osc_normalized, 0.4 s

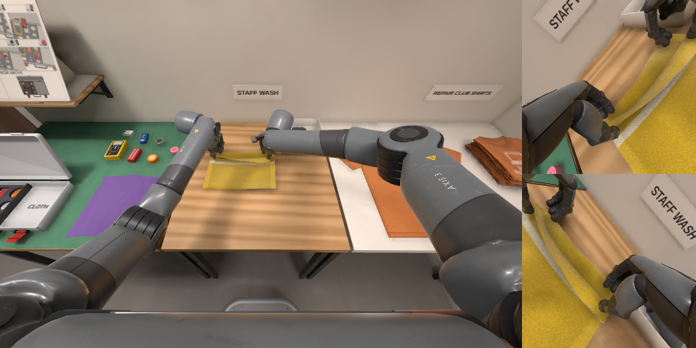R 691 -25 834, -13 -5 -99, 95 28 -14, 25, tips 16 26 124, 25 67 125, 6 67 124, -13 40 67. L 694 189 833, -14 5 -99, -94 29 15, 26, tips 17 -26 123, 25 -68 124, 6 -68 125, -14 -68 121. Base. Head 0 53. Camera 124 0 1434, 61 0 -80, 0 -100 0

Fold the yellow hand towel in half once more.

[0.052, -0.022, 0.227, 0.073, -0.211, 0.015, 0.35, -0.001, -0.033, 0.000, 0.002, 0.034, 0.000, 0.000, 0.034, 0.000, 0.000, 0.000, 0.000, 0.058, 0.024, 0.229, -0.068, -0.217, -0.016, 0.33, -0.001, 0.031, 0.002, 0.003, -0.029, 0.000, 0.000, -0.028, 0.000, -0.002, -0.038, 0.000, 0.000, 0.000, 0.000, 0.000, 0.000]
